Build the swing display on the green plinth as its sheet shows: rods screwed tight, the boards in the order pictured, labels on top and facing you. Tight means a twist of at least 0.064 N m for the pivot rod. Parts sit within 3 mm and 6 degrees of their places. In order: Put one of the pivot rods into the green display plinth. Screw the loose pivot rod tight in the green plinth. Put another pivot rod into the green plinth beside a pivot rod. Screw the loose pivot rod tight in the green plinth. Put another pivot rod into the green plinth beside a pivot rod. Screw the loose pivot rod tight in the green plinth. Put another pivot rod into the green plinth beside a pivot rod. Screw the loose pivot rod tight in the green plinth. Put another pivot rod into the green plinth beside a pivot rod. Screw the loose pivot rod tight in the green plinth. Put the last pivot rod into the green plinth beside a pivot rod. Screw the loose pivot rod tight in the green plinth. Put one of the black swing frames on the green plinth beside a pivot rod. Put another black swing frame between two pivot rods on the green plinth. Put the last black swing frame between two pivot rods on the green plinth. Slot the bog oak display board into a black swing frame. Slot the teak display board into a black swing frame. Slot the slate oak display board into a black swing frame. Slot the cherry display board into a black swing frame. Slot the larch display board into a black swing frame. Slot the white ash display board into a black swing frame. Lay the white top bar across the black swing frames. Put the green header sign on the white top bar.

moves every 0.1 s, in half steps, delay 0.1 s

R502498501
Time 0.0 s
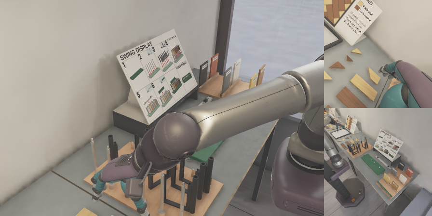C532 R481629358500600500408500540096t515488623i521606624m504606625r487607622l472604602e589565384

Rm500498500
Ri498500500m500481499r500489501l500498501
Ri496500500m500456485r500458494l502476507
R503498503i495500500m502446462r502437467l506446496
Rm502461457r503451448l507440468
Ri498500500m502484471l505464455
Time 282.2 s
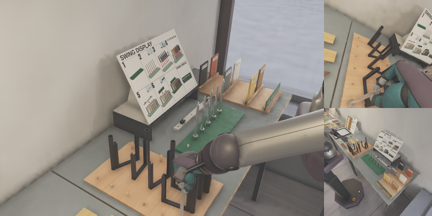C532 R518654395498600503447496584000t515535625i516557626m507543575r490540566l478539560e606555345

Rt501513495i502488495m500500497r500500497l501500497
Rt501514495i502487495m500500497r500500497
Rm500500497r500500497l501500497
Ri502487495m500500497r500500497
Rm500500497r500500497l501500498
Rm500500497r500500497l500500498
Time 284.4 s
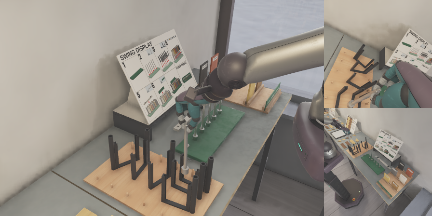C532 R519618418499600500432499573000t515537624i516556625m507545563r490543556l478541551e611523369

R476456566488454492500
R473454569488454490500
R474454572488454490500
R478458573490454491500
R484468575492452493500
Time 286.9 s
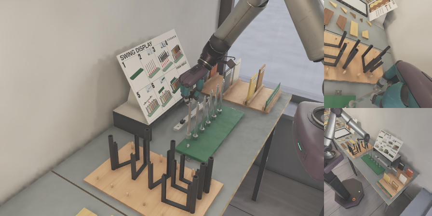C532 R528645486497600498413496451000t515537624i516556625m507545563r490543556l478541551e573526453

R504524501
hold
hold
hold
hold
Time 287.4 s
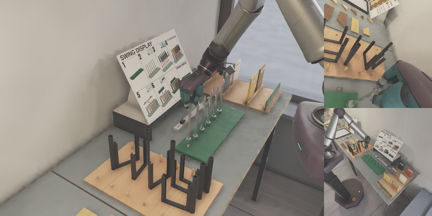C532 R529648486497600498413496451000t515537624i516556625m507545563r490543556l478541551e572528454

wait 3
R502498499
hold
hold
R502504494
R500508492
R500508492
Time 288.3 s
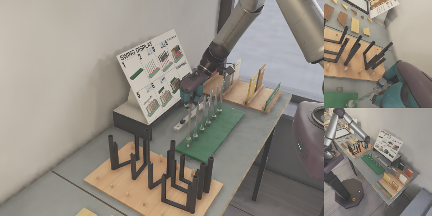C532 R529648486497600498413496451000t515537624i516556625m507545563r490543556l478541551e572528454

R502504494
hold
hold
hold
R502500501
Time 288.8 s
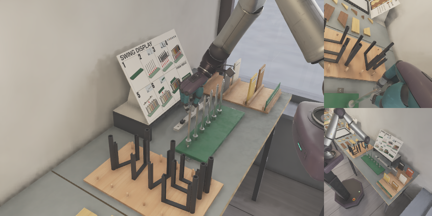C532 R529649485497600498413496451000t515537624i516556625m507545563r490543556l478541551e571528454

R502502499
R502506499
R502510499
R502512499
R502512499
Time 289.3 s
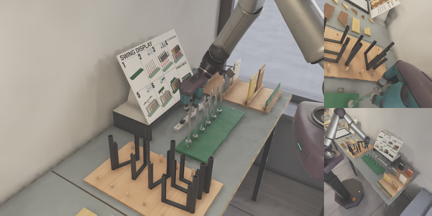C532 R529650485497600498413496451000t515537624i516556625m507545563r490543556l478541551e571529455

R502512499
hold
hold
R501498498t503514496
hold
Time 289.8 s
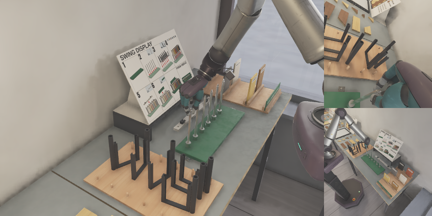C532 R529652485497600498413496451000t515535624i516555625m507545563r490543556l478541551e570530456

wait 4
R501498496502524494500t503516494
R501500498504554487500
R499500498507588477500
R499500498505610470500i502487495
R498498499501612469500
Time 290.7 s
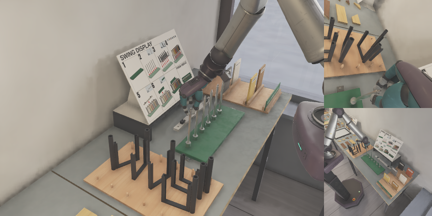C532 R529652485507600500401507488000t514536624i516555625m507545563r490543556l478541551e571526448

R499500502498606472500e478492412
R499500502495598474500e460510403
R501500502494596477500
R501500502492596479500t506516495e436544387
R505500504491600483500
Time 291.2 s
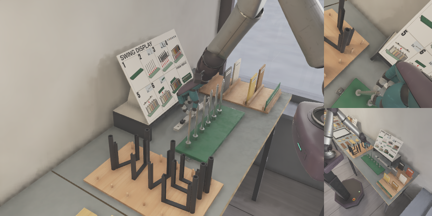C532 R529652486520597485420525554000t513536624i516555625m507545563r490543556l478541551e564527429

R508500502491614489500e426582369
R510500501493628494500e430600362
R511500497497636497500e435616362
R512500495499640498500
R512500495501640498500
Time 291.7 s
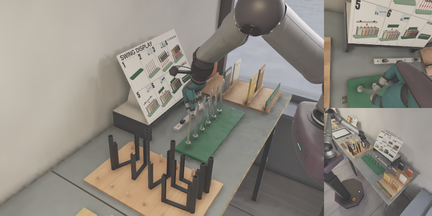C532 R529652486502595469489531594000t515536624i516556625m507545563r490543556l478541551e550546404

R511500493499642498500e462620426
R509500492499642498500
R507500490499642498500
R505500489499640498500e475572501
R505500489498640499500e476558518
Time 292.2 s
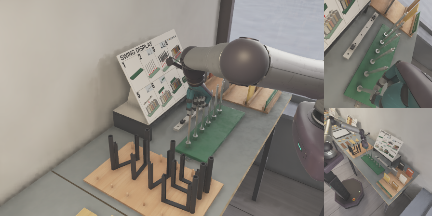C532 R530652485476595481573531561000t517536624i516556625m507545563r490543556l478541551e544566394

R503502490498640499500e476548530
R501500490498642499500e479530544
R499500489498642501500e481520551
R498500491498636501500t501516494e484514547
R498500493498618501500t500516494i502487495
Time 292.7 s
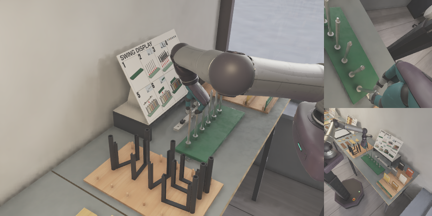C532 R530652484470595510591531472000t517535625i516555625m507545563r490543556l478541551e540573402

R497500495498592499500
R499500498498558499500
hold
hold
hold
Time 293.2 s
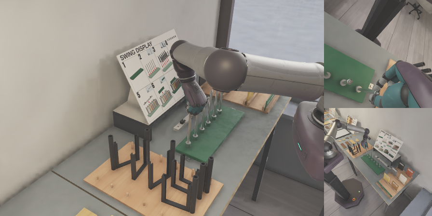C532 R530652484478595520571530437000t517535625i516555625m507545563r490543556l478541551e539573407

hold
Rt500511496i501492497
Rt500503499i500498499
Rt500499500i500502500
Rt500497500i499504500
Rt500494500i499507500m500500501r500499501l500500501
Rt499492499i499510500m500500502r500498504l500499503
Rt499495500i499507501m499499507l501497504
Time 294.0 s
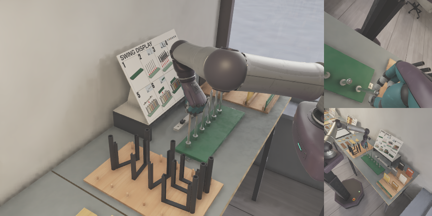C532 R529652484477595520571530437008t517530625i516561625m507545564r490542556l478541551e539573407

Rt499498500m499499504r500499506l500499504
R504498501499492502500t499499500i500502500r500499505l501500502
R503496503499466502500i500501500m500499504r500499504l501500502
R505494504499434502500r500500502e505500476
R505494506502398501500r500500502l500500502
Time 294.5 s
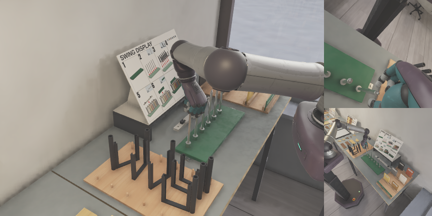C532 R529652484475595518576531443015t515526624i515568625m506543571r490540564l479539556e539572405

R506496508502372501500m500500502l500500502e513498450
R503496509502358501500m500501502e517486451
R503498509500352500500l500500502e519478456
R502498509500352500500e522464463
R500500508502350499500e525452472
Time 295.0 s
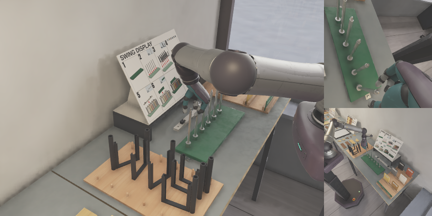C532 R530651485469595491591532526015t515525624i515569626m506543574r490540566l478539559e542569396

R498498508502350501500e526434489
R496500505502350501500e529418507
R494498505502352501500
R494498505502352501500e537388559
R493498502502354501500
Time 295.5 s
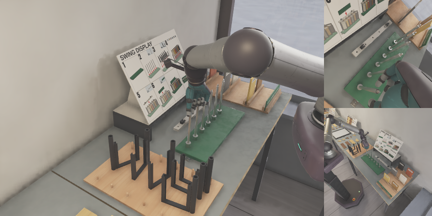C532 R529652485493595469522532592015t515525624i515569626m506543574r490540566l478539560e548552399

R496500501501356502500e562366627
R494498498501356502500
R494496498501356502500
R495492496503354503500
R495494494503352503500e559454624
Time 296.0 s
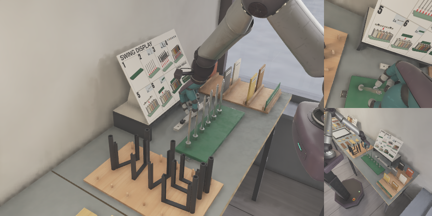C532 R529652485523595477433532567015t515525624i515569626m506543574r490540566l478539560e562529427

R498494493501352504500
R498496493499350502500
R500498494499350502500e516506572
R504498493499350502500
R507500492499350502500
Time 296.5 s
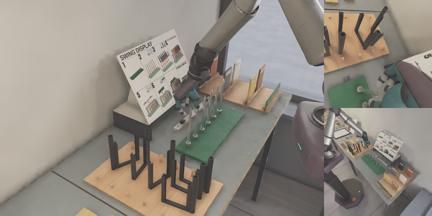C532 R529651485530595509408531475015t515525624i515569626m506543574r490540566l478539560e568527444

R509500492498350501500e495520538
R510500495498350499500e490522528
R512500495500354500500i500499500e486520519
R511500497500370500500t500505499i501495499l501500499
R509500498500394500500t500503500i500497500l501500500
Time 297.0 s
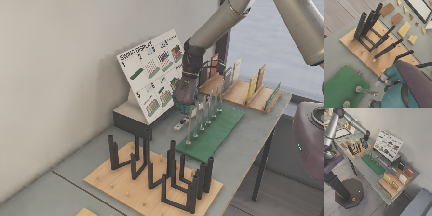C532 R529651484507595530476531408015t515526624i515568625m506543574r490540566l478539560e567530450

R504500499500432500500t500505499i500495499
Rt500498500i500501500
Rt500504499i500495499m500500499r500500499l500500499
Rt500497501i500502501m500500501r500500501l500499500
Rt500504499i500496499m500500499r500500499l500500499
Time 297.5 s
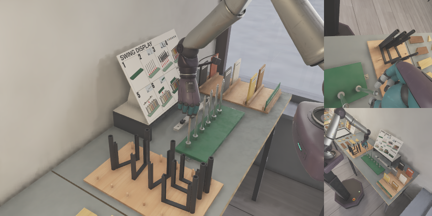C532 R529652484495595531513531406008t515530623i516563625m506543573r490540565l479539559e567531451

R502498501500500500500t500498501i500502501m500500501r500500501l500500501
R504498501t500501500i500499500
R505498504501500498500t500504499i500495499m500500499r500500499l500500499
R505498504t500504500i500495500m500501500r500501500l501500500
Rr500501500l501500500
Rt499501501i500498501m500500501r500500501l500500501
Rt500503500i501495500
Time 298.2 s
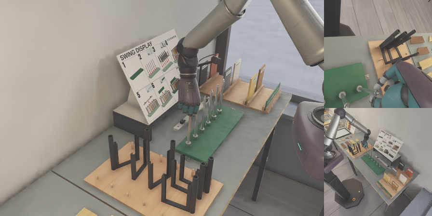C532 R529651485496595531514531406003t515533624i516559626m506544574r490541566l479539559e567531451

Rt500504500i500499500
Rt500502500i500501499
Rt500505499i501492498m500500499r500500499l500500499
Rt501510497i502486496m500500497r500500497l500500497
Rt501514495i503482494l501500497
Rt502514495m500500497r500500497
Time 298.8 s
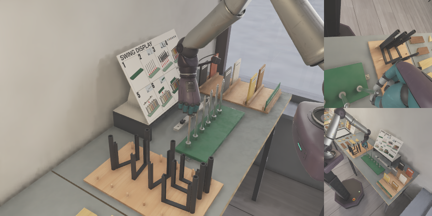C532 R529651485496595531514531406000t515535624i516557626m507544572r490540564l479539558e567531451

Rt502516495i503483494m500500497r500500497l501501497
Rm500500497r500500497
R502498501500514500500m500500497r500500497l500500498
R499500502500542500500m500500497r500500497l500500498
R499500502500578500500
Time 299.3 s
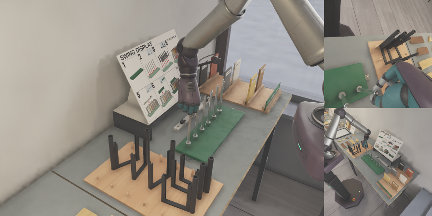C532 R529651485497595531510531405000t515536624i516556626m507544568r491540560l479540554e567531451

R497500503500610500500m500500497r500501498l500501498e503492489
R496500505502632501500
R496500507502644501500
R496500507502650501500m500501498r499501499l500501499
R500500508500652500500e501484461
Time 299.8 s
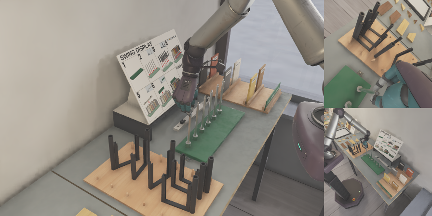C532 R529651485521595523439531427000t514536624i516556626m507544564r491541558l479541552e568528448

R501500511500652500500e495486448
R503500509502650501500r500501499e488492436
R505500510502650499500
R508500509502650499500
R508500507502650499500
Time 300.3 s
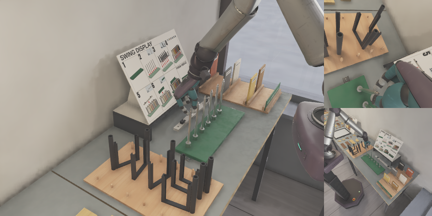C532 R529651485531595493407532518000t514536624i516556626m507545563r490542556l478542551e566527436

R511502505502648499500e440548372
R511502505502646499500e428574355
R513502504502644499500e426600350
R514500502502644499500e432620357
R513500500501646498500t504516494r500501499e439632375
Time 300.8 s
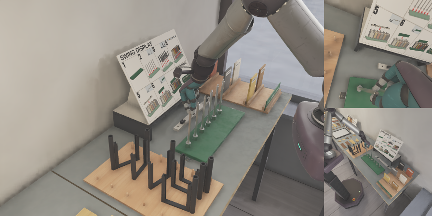C532 R529651486510595470468532589000t515536624i516556626m507545563r490542556l478542551e553540409

R513500498501648498500e449630404
R512500495501650498500e457622433
R510500495501650496500e465606463
R511502493501650498500e469588491
R509502492501650498500e471572512
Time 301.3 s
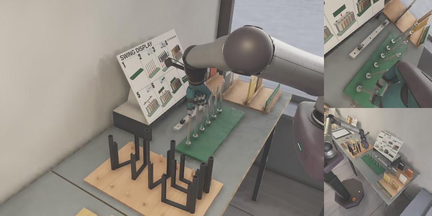C532 R530651486480595477561531573000t515535624i516556626m507545563r490543556l478542551e544564395

R506500493500650500500e474550532
R504500493498650499500e475540543
R502500492498650499500e479526550
R500500494498642499500e483518551
R499500496500624500500
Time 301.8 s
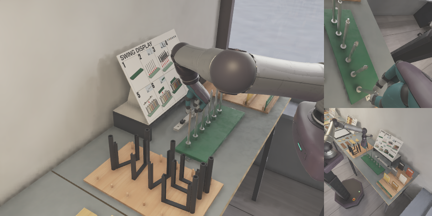C532 R530651485470595506594530482000t515535624i516555626m507545563r490543556l478542551e540572402

R499500498499596502500
R501500498499558502500
R502500501499528502500
hold
hold
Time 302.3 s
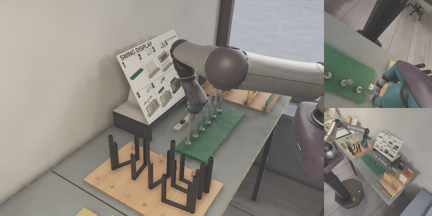C532 R530651485478595520572530437000t515535624i516555626m507545563r490543556l478542551e539572407

hold
Rt503514495i502487495
Rt501506498i500495498
Rt500499500i500501500
Rt500498500i500503500
Rt501496500i500504500
Rt501491500i499512500m500498503r500498504l500498502
Rt501493500i499510500m500497505l501497503
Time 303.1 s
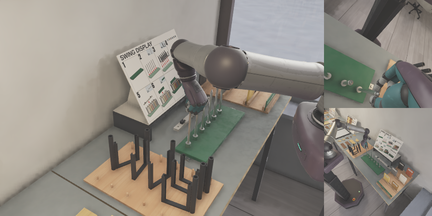C532 R530652485478595521571530437006t515531624i516559626m507545563r490543556l478542551e539572407

Rt500497500i499506500m500499507r500498507l500498505
R502498501t500501500
Ri500499500m500500504r500500504l500500502
R502498501500498500500m500500502r500500502l501500502
R503500503500478500500m500500502r500500502e500504492
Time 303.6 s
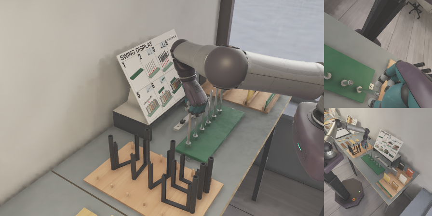C532 R530652485478595521571530437013t515526625i515567626m507542571r490540564l478539557e539572407

R503500503500448500500m499500502r500500502l500500502
R505500506500412500500l500500502e505504468
R505498506499382502500m500501502
R504498507498362501500e514490454
R503498509498354499500m500501501
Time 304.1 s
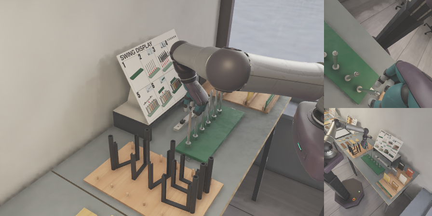C532 R530652485470595507593531479013t515527625i515567626m506543574r490540566l479539559e540571401

R502500509500350500500
R500500508500350500500e524456468
R498498508500350500500e527442481
R496498507502350501500e528430498
R494498507502350501500
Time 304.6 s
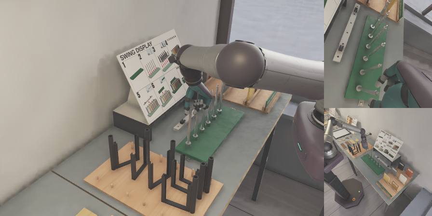C532 R530652485480595476564532570013t515527625i515567626m506543574r490540566l479539559e545561396

R494498505502352501500
R495498503502354501500
R494498500499356502500e553378608
R494498498499356502500
R494496498499356502500
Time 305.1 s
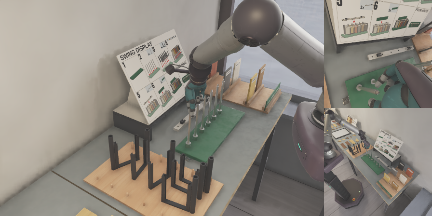C532 R530652485510595469472532590013t515527625i515567626m506543574r490540566l479539559e554538413

R495496496501356502500e566424636
R495494496501354502500
R495496494501352504500
R498496493499350502500e535486594
R500496494499350502500
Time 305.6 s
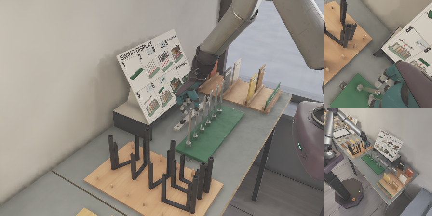C532 R529652485531595493408532523013t515527625i515567626m506543574r490540566l479539559e566526438

R504498493498350501500e509510559
R507498492498350501500e502516551
R509500492498350501500t500502500i500497500e496518543
R508500494498350501500t500504499i500495499e492518533
R509500497498352499500t500509498i501490497m500500498r500500498l500500499
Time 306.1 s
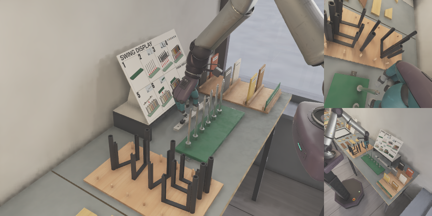C532 R529652485522595523435532431012t515528624i515565626m506543574r490540566l479539559e567529448

R511500497498364499500t499504500i500494500m500501500r499500500l501500500
R509498498498382499500t500502501i500498501m500500501
R506498500498416499500t500501501i499504501m500500501r500500501l500500501
R504500501500452500500t500504500
R502500501500498500500t500505500
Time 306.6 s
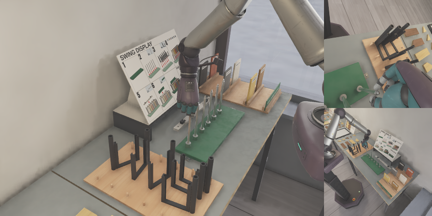C532 R530651485497595531509531405004t515534624i515561625m506544574r490540566l479539560e566531451

R500500500500540500500t500505500i500502500e498500493
R498498499500582500500t500501500i500498500
R496500499500614500500t501506497i501492498m500500498r500500499l500500499
R496500501500636500500t501512495i502487496m500500497r500500497l501500497
R495498503500646500500t502515494i502486495m500500497e505484476
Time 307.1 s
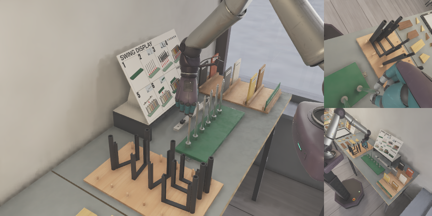C532 R529652485510595529471531410000t515537624i516559625m506544573r490540566l478539559e567530449

R496498505502648501500i502488496m500500497r500500497l501501497
R496498507502650501500m500500497r500500497l501501497
R498498508502650501500t504514495m500500497r500500497e496486449
R502498509502650501500m500500497r500500497l500500498e490492436
R503498509502650501500m500500497r500500497l500500498e479500423
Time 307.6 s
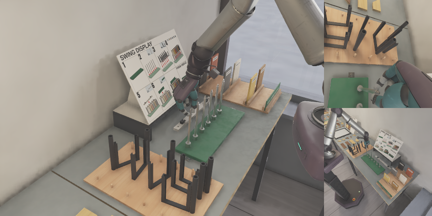C532 R529652485531595506407532481000t514537624i516558625m506544568r490540561l479540555e567527441

R504498507502650501500e469512407
R506498508502648499500m500500497r500501498l500501498
R508498507502646499500
R509500505502644499500e434576359
R509500505502642499500m500501498r499501499l500501499e430600356
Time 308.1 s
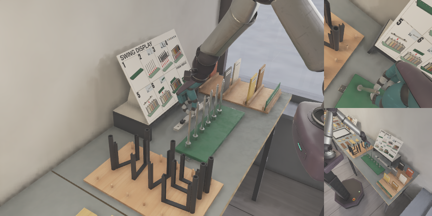C532 R530652486521595476437532571000t515537624i516558625m507544564r490541557l479541552e558533420

R510498503502642499500e435620362
R510498501502646499500e443630383
R511498499502648499500r500501499e453630407
R511500499502650499500e459618440
R511500497500650500500e465604469
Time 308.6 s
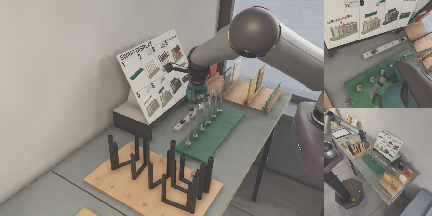C532 R530652485491595470528531591000t515537624i516558625m507545563r490542556l478542551e547557397

R511500497500650500500
R509500497500650500500
R507498496500650500500e475548534
R506498493500650500500
R504500493498650499500e478528552
